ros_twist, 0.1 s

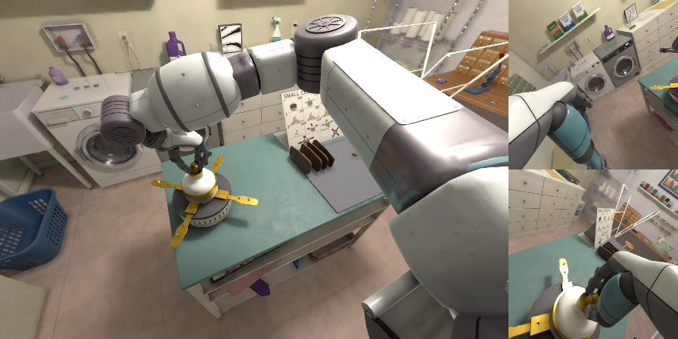R 644 -42 238, 0 -1 -100, 24 -97 1, 19, tips 21 36 153, 35 75 155, 8 76 154. L 455 477 558, 0 0 -100, -100 0 0, 119, tips 21 14 152, 30 -130 154, 6 -130 154. Base. Head -25 46. Camera 151 -34 685, 63 -29 -72, -42 -91 0

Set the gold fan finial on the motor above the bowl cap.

right_twist: {linear: {x: -0.005, y: 0.004, z: 0.012}, angular: {x: 0.00, y: -0.01, z: 1.48}}
right_gripper: {position: 0.031}
right_thumb: {thumb_x: 0.000, thumb_y: -0.021, thumb_z: 0.000}
right_index: {index_x: 0.010, index_y: 0.041, index_z: -0.005}
right_middle: {middle_x: 0.000, middle_y: 0.025, middle_z: 0.001}
left_twist: {linear: {x: 0.000, y: 0.000, z: 0.000}, angular: {x: 0.00, y: 0.00, z: 0.00}}
left_gripper: {position: 0.119}
left_thumb: {thumb_x: 0.000, thumb_y: 0.000, thumb_z: 0.000}
left_index: {index_x: 0.000, index_y: 0.000, index_z: 0.000}
left_middle: {middle_x: 0.000, middle_y: 0.000, middle_z: 0.000}
cmd_vel: {linear: {x: 0.000, y: 0.000}, angular: {z: 0.00}}
head: {pan: 0.00, tilt: 0.00}
